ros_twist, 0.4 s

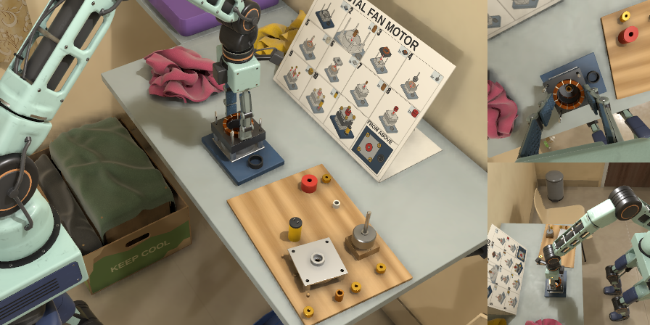R 568 108 92, 0 0 -100, -22 -98 0, 68. Base. Camera -60 -761 1092, 41 55 -73, 80 -59 0

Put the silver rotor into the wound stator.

twist: {linear: {x: -0.001, y: 0.000, z: -0.010}, angular: {x: 0.00, y: 0.00, z: 0.00}}
gripper: {position: 0.078}
cmd_vel: {linear: {x: 0.000, y: 0.000}, angular: {z: 0.000}}
